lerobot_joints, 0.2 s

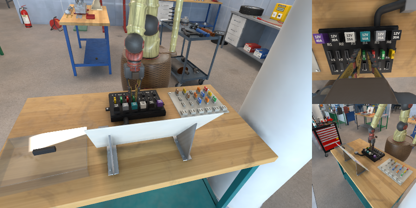R joints 15 3 38 113 0 26 -22, 437 -105 73, 1 -1 -100, 13 -99 1, 20. Torso joints 268. Camera 1174 -133 606, -77 16 -61, 13 99 9
{"j1.pos": 14.5, "j2.pos": 2.6, "j3.pos": 37.5, "j4.pos": 112.5, "j5.pos": -0.4, "j6.pos": 26.5, "j7.pos": -21.8, "grip.pos": 15, "t1.pos": 267.7}

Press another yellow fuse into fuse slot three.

{"j1.pos": 14.5, "j2.pos": 1.8, "j3.pos": 36.9, "j4.pos": 112.9, "j5.pos": -0.4, "j6.pos": 27.5, "j7.pos": -21.7, "grip.pos": 15, "t1.pos": 267.8}
